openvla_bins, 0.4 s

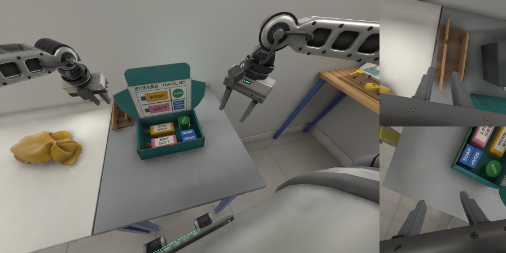R 131 -45 418, -19 69 70, -79 -54 31, 61. L -338 -99 532, -6 37 93, 98 -15 13, 29. Base. Head -23 50. Camera 1275, 0 -64 -77

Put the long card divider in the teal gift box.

128 128 128 128 128 128 140 129 135 158 133 117 117 68 128 128 128 128 128
